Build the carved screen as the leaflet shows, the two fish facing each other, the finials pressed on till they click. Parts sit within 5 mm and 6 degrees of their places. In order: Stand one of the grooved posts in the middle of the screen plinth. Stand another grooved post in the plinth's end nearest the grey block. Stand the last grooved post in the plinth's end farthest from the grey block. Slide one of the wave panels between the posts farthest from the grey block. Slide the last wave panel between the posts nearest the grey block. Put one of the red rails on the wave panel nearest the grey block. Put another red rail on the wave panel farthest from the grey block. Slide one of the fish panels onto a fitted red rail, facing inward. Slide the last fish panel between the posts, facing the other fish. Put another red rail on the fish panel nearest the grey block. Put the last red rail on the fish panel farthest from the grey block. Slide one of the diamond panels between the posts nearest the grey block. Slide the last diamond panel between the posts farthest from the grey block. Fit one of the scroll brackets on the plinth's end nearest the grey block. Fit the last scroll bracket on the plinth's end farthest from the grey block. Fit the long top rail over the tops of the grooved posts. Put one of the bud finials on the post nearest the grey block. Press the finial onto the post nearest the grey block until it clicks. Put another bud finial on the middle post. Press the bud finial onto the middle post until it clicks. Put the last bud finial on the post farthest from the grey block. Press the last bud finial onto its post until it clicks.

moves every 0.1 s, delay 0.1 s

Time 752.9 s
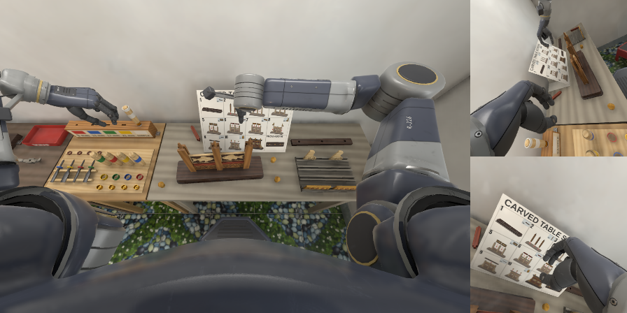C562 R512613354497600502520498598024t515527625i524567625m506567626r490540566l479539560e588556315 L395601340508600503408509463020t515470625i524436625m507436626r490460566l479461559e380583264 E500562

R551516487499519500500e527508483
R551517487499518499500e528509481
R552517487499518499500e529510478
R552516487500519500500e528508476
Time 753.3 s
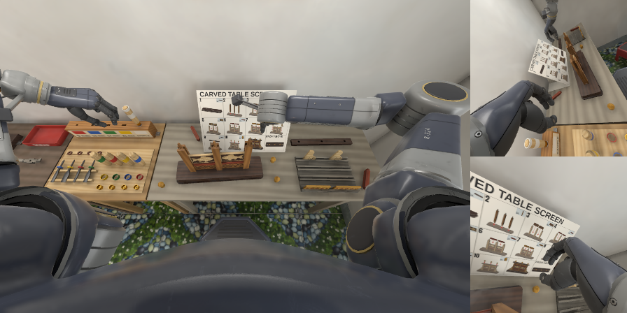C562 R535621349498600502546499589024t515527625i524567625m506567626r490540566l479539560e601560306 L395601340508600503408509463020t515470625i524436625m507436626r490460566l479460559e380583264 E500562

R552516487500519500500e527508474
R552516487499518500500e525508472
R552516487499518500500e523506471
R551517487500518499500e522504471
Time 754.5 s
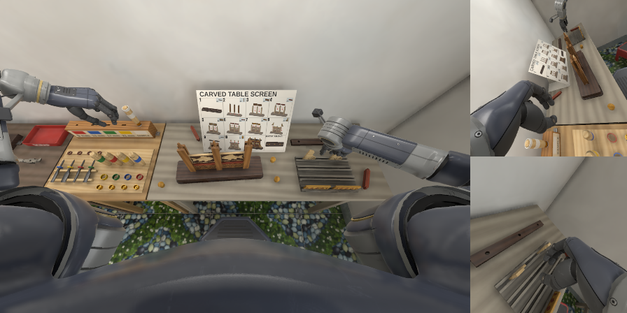C562 R599643334499600502596500528024t515527625i524567625m506567626r490540566l479539560e624567271 L395601340508600503408509463020t515470625i524436625m507436626r490460566l479460559e380583264 E500562

R551516488500519500500e503507482
R552516487500518500500e501509485
R551516487500518500500e501507487
R551516488500518500500e499509494
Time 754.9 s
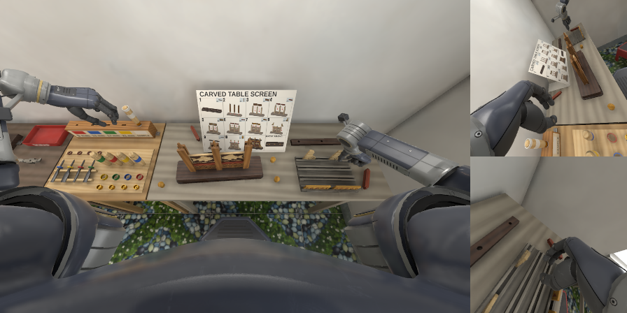C562 R625651328499600501600501496024t515527625i524567625m506567626r490540566l479539560e625571260 L395601340508600503408509463020t515470625i524436625m507436626r490460566l479461559e380583264 E500562

R551516488499518499500e498510498
R551516487500519499500e497511501
R549516488500518500500e497509504
R540513490500514500500
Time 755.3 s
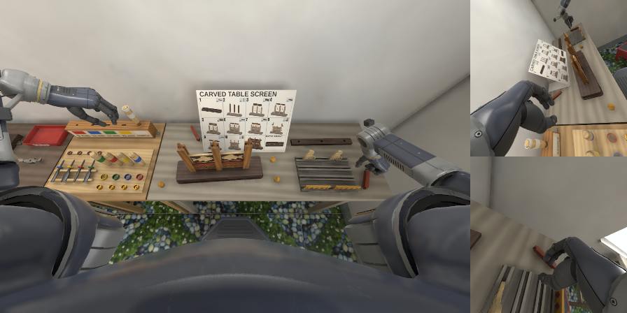C562 R647659322500600501595500468024t515527625i524567625m506567626r490540566l479539560e624575260 L395601340508600503408509463020t515470625i524436625m507436626r490460566l479461559e380583264 E500562

R528508493500510499500
R515503495500505499500
hold
hold
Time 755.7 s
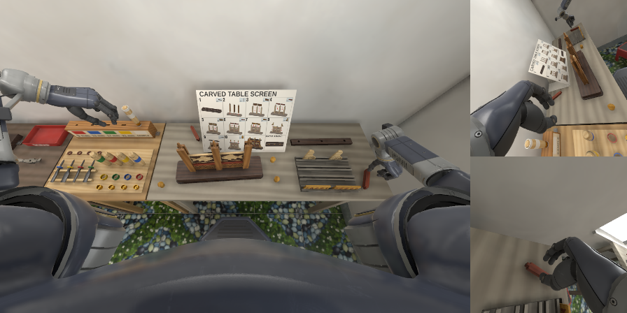C562 R657662320500600500590500457024t515527625i524567625m506567626r490540566l479539560e623577261 L394601340508600503408509463020t515470625i524436625m507436626r490460566l479461559e379583264 E500562

hold
hold
hold
R499500500
hold
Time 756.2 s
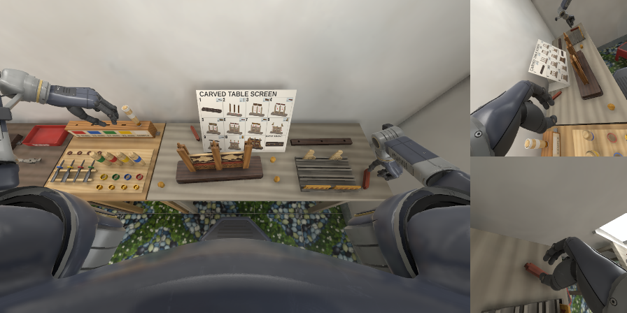C562 R657662320500600500590500457024t515527625i524567625m506567626r490540566l479539560e623577261 L395601340508600503408509463020t515470625i524436625m507436626r490460566l479461559e380583264 E500562

hold
hold
R500510499500501500500
R500520499
R499522499499501500500
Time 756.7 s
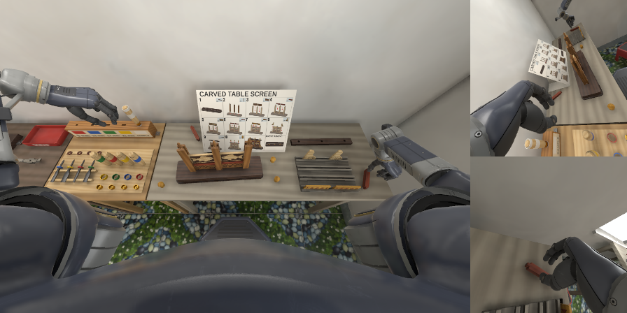C562 R657664320500600500590500456024t515527625i524567625m506567626r490540566l479539560e623578262 L395601340508600503408509463020t515470625i524436625m507436626r490460566l479460559e380583264 E500562

R500519499t500506500i500496500m500495500e494509508
R500514499t500507500i500495500m500494500e496505506
R500509498t500507500i500495500m500494500
R500504498t500502500i500495500m500499500
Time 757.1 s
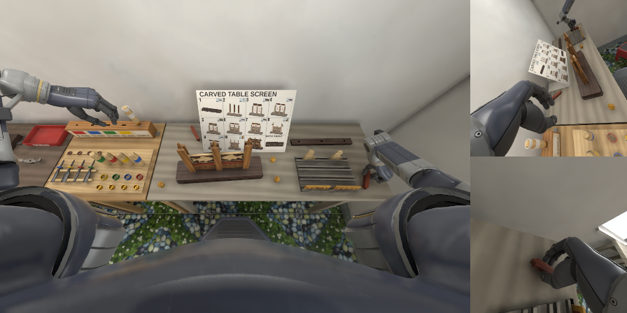C562 R657673320500600499590500456016t515532625i524563626m506562626r490540566l479539560e620583265 L395601340508600503408509463020t515470625i524436625m507436626r490460566l479461559e380583264 E500562

R500501499t500505499i500499500m500498499
Rt501511497i499497499m500495498r500500499l500500499
Rt502516495i499495498m499493497r500500497l500500497
Rt502517494i499493497m499492496
Rr500500497l501500497
